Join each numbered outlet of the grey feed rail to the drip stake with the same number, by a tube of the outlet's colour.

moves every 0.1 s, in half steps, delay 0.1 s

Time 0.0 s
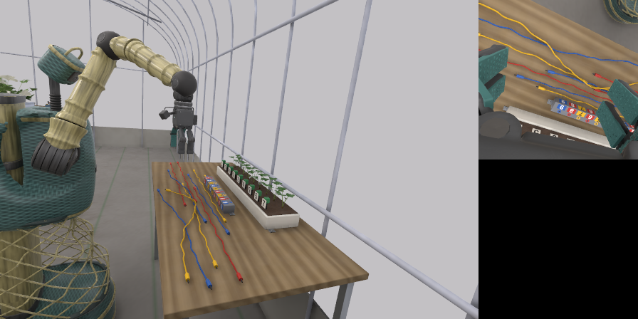C513 R452549470500600500455500589112e358456537

hold
R500494500
R500482500e500484500
R498468500e500466500
R498454502e500456500
R498446502e496456499
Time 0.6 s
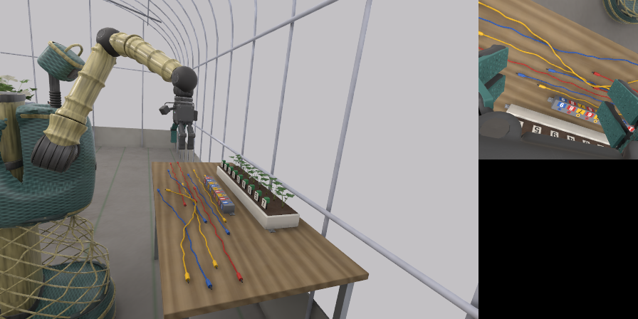C513 R452542470500600500455500589112e358450537

R500450500e498458500
R500456500e500458500
R500458500e500458500
R500460502e500458500
R500462502e500458500
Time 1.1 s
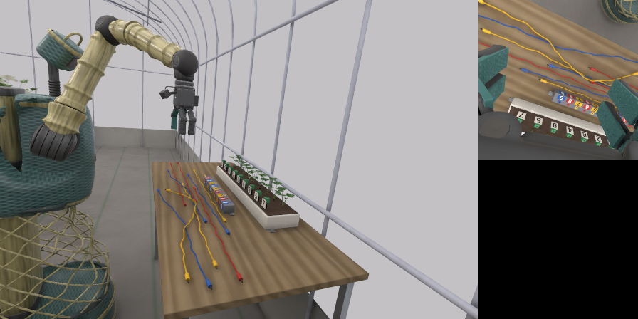C513 R452530470500600500455500589112e357439537

R500460500e502458500
R500466500e504458501
R500478500e504468501
hold
hold
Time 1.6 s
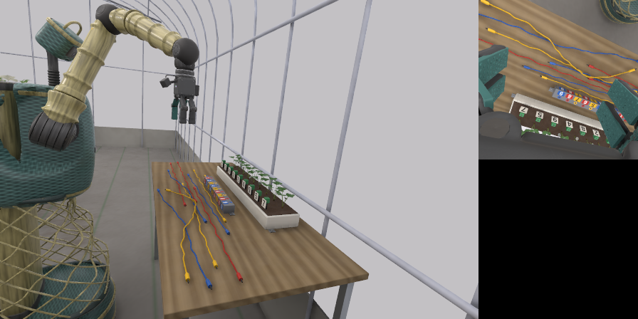C513 R452523470500600500455500589112e358430537

hold
hold
R498498502
Re495494491
Re486484471
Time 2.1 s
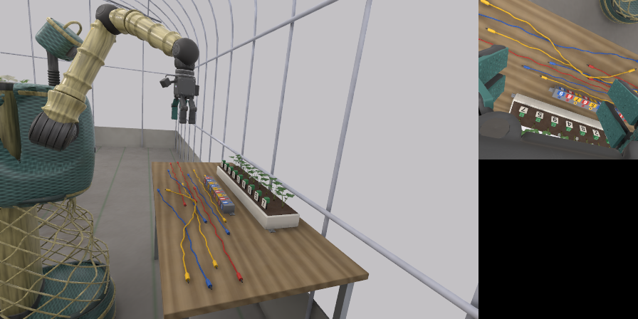C513 R452523470500600500455500589112e358430536

Re479478456
Re479480454
hold
hold
hold
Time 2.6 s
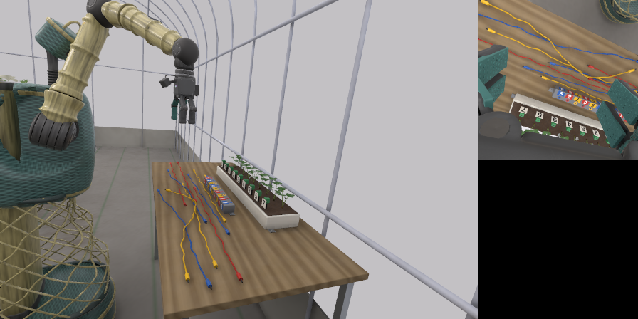C513 R452523470500600500455500589112e354426529

B497500504
B488500516
B476499533
R495496503 B464498549
B455498559
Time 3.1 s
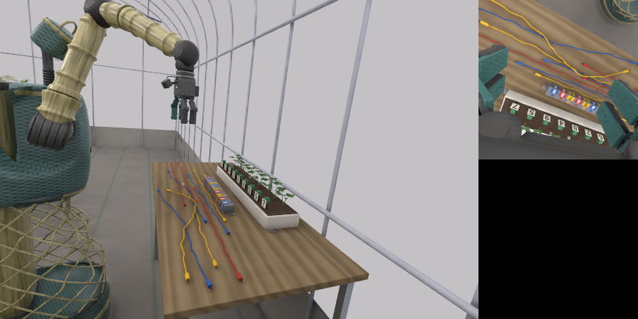C513 R449523481499600500447500585112e346426531

B452497563
R499498498 B454497562
R501500503 B460498553
B470499537
R501502498 B484499520
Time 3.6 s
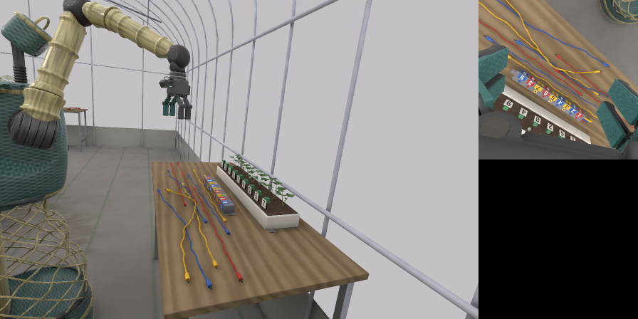C513 R436523505500600500431500572112e326426532

R504502497
R505502498
hold
hold
hold
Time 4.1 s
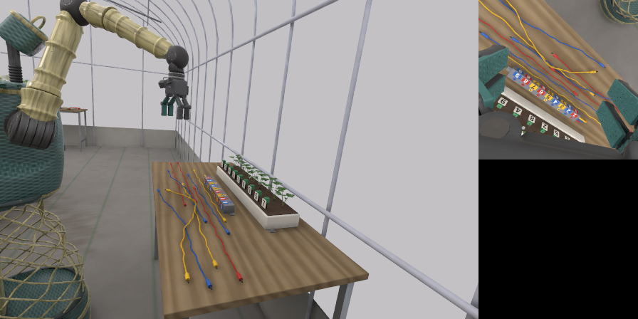C513 R436523505500600500430500572112e325426531

hold
hold
hold
R496502503500498500497
R492516512500490500500
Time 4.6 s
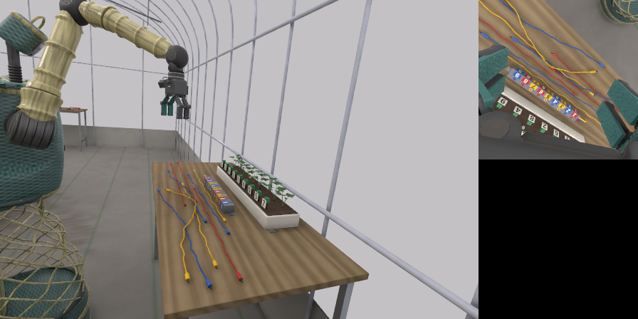C513 R436523505500600500430500571110e325426531

R487536522500482500493
R479558537500472500500
R473574549500466500495e496500498
R469580554500464500500e499500502
R469580554500464500495e504500497
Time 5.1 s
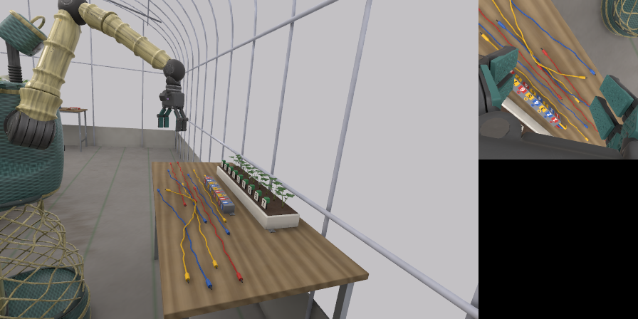C513 R430539515499600499414500551098e325426531

R469580552501464498500e510498494
R469582552503464499495e516500495
R469582554502464501500
R469582554500462500495
R469580552500462500500
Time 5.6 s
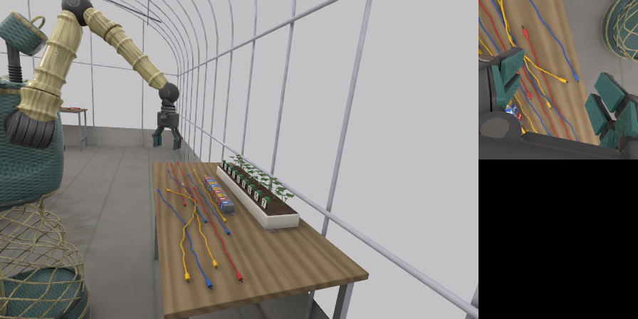C513 R422561529500600499402500519080e330426530

R469580552502464501495e539508497
R469582552502464501500e546512503
R472584551503464499495e552514504
R473586549503464499500e559518503
R473586545500464500494
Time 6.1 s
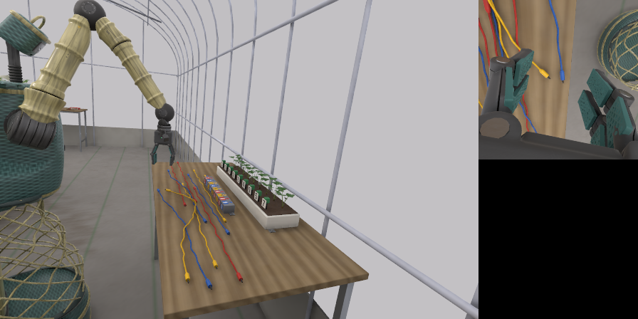C513 R414584543500600500401500484069e343430532

R477588542500464500500
R478588538502464501500
R484572528503470499500
R489550517503478499500
R494522508
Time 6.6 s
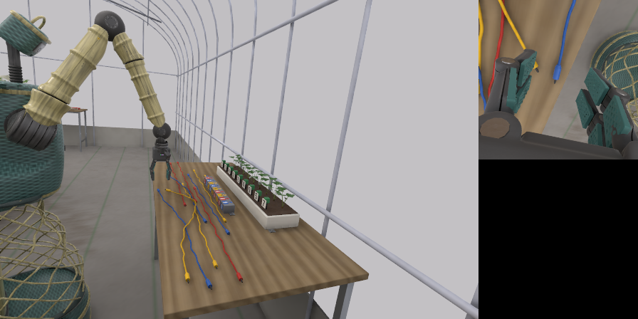C513 R409604551500600500410500457062e359438535

R496506503500496500497
hold
hold
hold
hold
R501514498500500500461
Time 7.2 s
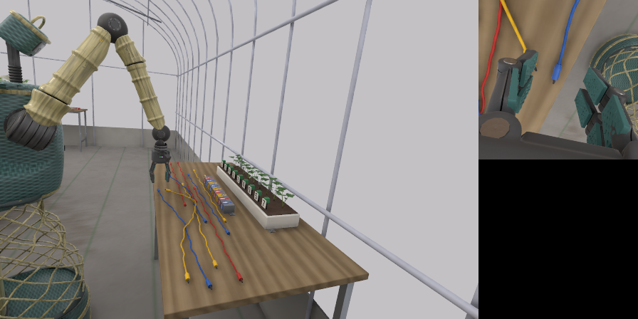C513 R409605552500600500411500455059e360439535

R501534498500498500500
R500556496
R501564494500496500500
R500552496
R500534500e528524512
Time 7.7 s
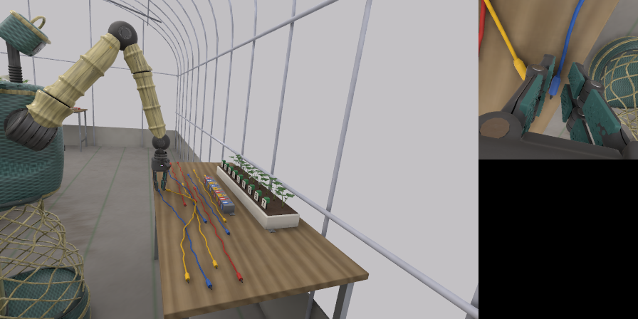C513 R409618551499600500412499453020e372447537

R497520501e515514510
R497514501e511510505
Re506504501
R500506500500500500490
R500506500500500500490
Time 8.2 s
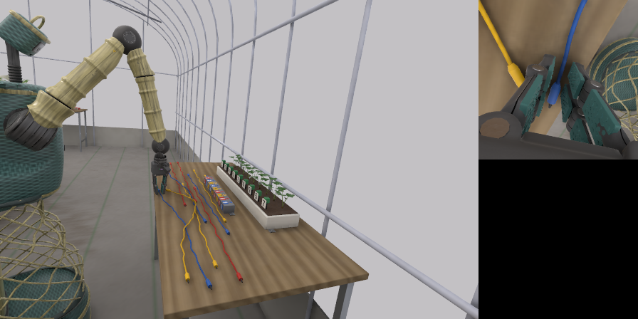C513 R409620551500600500412500453020e374448539

R500506500500500500490
R500506500500500500489
hold
hold
hold
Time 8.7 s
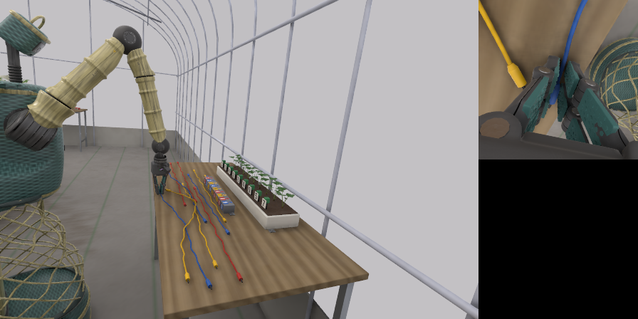C513 R409621551500600500412500453010e374448539

hold
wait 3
Re515502483
Re524502470
Re524502470
Re522502473
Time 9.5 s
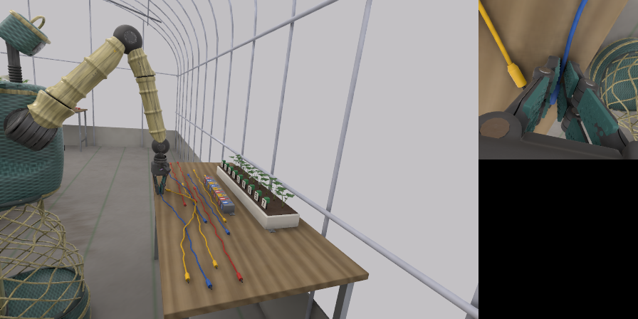C513 R409621551500600500412500453009e378448534

Re523504471
Re521504472
Re521504472
Re522506473
Re523506471
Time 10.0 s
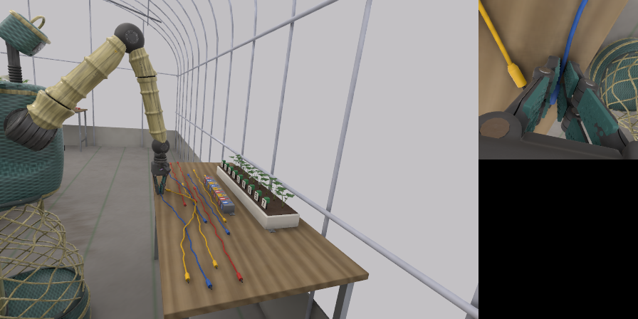C513 R409621551500600500412500453009e383448526

Re522506471
Re522508469
Re525508468
R501506498e527510464
Re530512459
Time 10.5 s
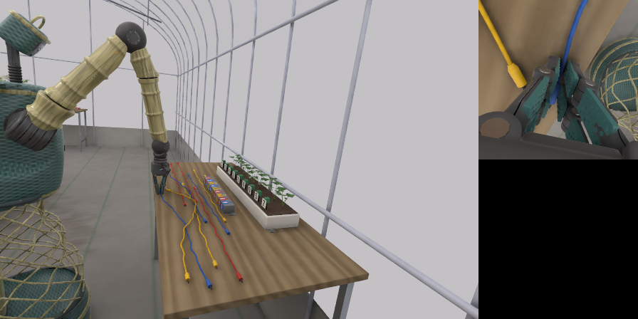C513 R409621551500600500412500453009e388450516

Re530514454
Re533516452
R501502498e529514452
R504486497496500496500e503496477
R509466496491500491500e469474504
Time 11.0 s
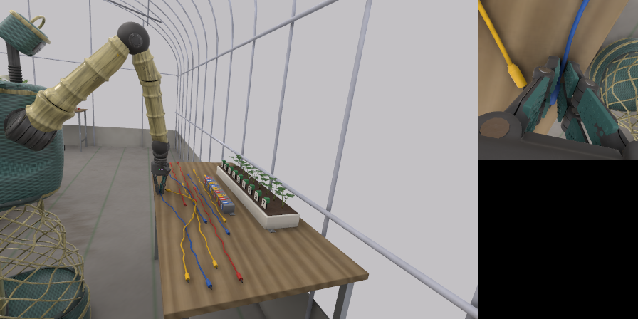C513 R409621551500600500412500453009e394452505

R514442494481498484500e433452540
R518432491475496478500e409444569
R522432491471494474500e400448582
R525440490471492474500e404462584
R529448488470492476500e412476586
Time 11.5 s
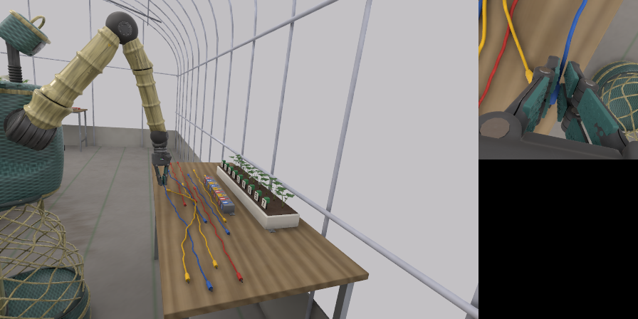C513 R414605548518597481414506449009e372440520

R534454486470490476500
R539460484471490477500
R547466481471488477500
R557472475471486477500
R565476472471484477500e468524578
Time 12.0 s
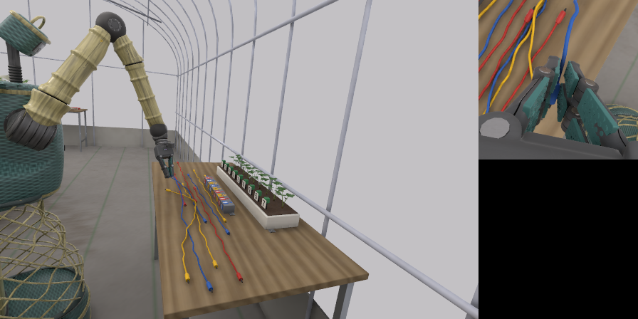C513 R425594544540583461421509439009e354439543

R573480470473482478500e481534573
R582486465475482478500e479546586
R585490465475480478500e499550573
R584492466476478477500e525546548
R582496465479476476500e548538520
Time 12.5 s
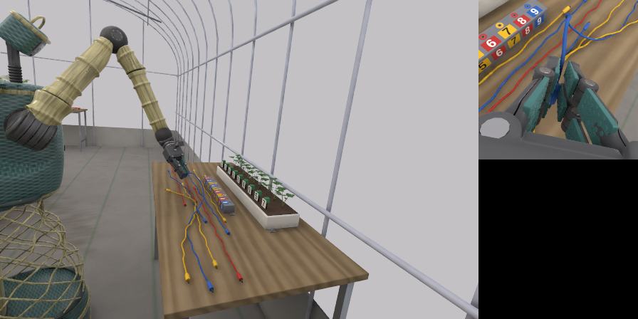C513 R446590535562562452435507425010e354449559

R580500466480474477500e554538509
R578498470482472478500e554540509
R575498471484472478500e558540505
R575496471485472477500e567536491
R575500471488470476500e573538481
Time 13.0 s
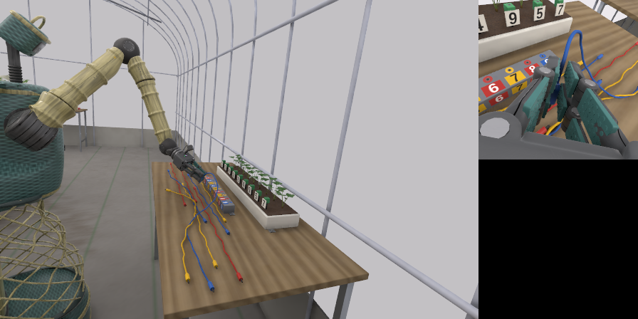C513 R467589527583540460455504411010e369459560

R573504472489470477500e578540474
R570508477491470478500
R568512481492470476500e576562491
R567520487493470474500e572578505
R564528492493470474500
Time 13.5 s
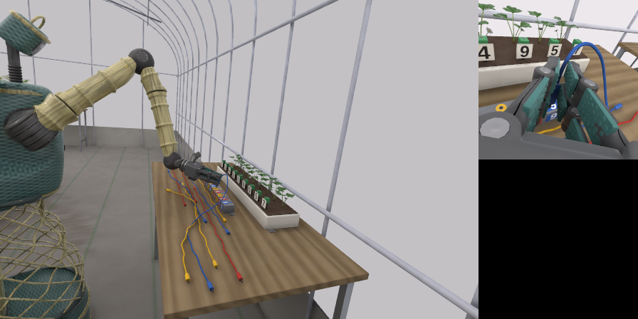C513 R487590521597518482481502402010e388473557

R561532495495472475500
R547528495496478480500
R530520497497486487500
R512508499499492493500
R501502498
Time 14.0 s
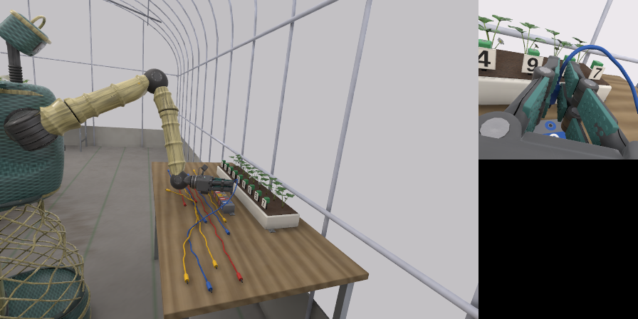C513 R499597521600501501501500400010e401489556

hold
hold
hold
hold
hold
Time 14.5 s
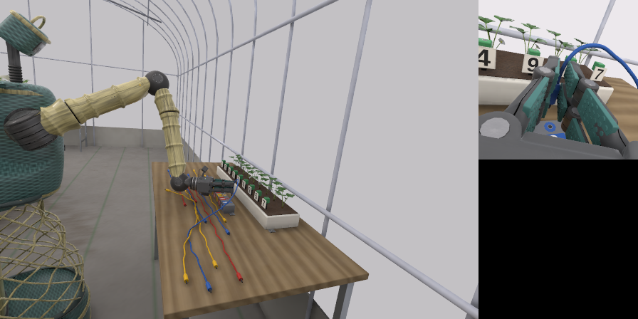C513 R499597521600500502502500400010e401489556

R496518491
R490536484
R491530487
R496510496499500502500
hold
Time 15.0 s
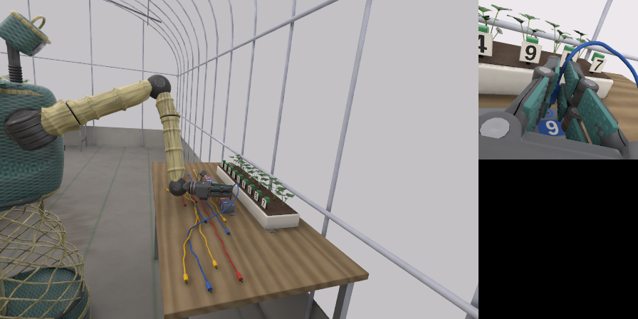C513 R498603518600501502502501400010e403493555

hold
hold
hold
hold
hold
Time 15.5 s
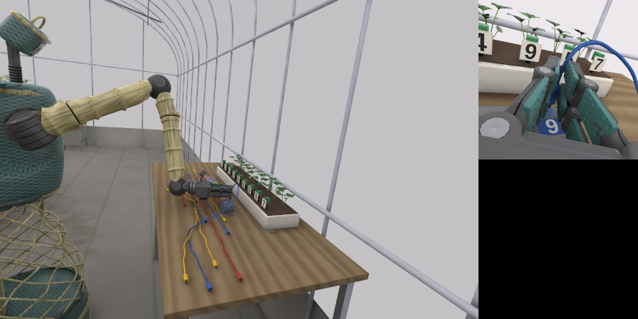C513 R498602518600501502502500400010e403493555

hold
R500506500
R500512500499500497500
R502514501
R504512500500500500500
